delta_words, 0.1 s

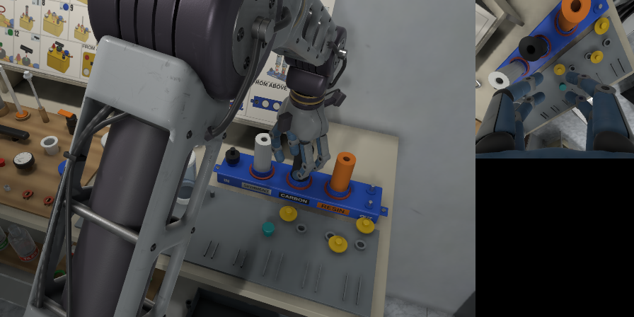R 125 585 563, 0 100 0, 55 0 -83, 34, tips 18 -25 147, 18 25 146, -18 25 146, -18 -25 146. Camera 748, 1 72 70, 100 -2 0

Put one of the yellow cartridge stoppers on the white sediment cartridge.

R left 12 down 45 near 27 ccw 6t500499500i500500500m500500500r500500500
